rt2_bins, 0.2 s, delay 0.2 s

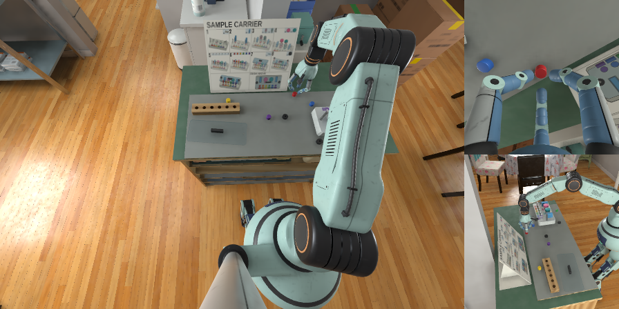R 615 -151 879, 0 0 -100, 90 44 0, 28, tips 0 -22 146, 19 11 146, -19 11 146. Base. Camera 29 208 1493, 36 -2 -93, -4 -100 0

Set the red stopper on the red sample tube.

0 129 128 117 128 128 128 206 128 128 128 128 128 128 128 128 128 128 128 128
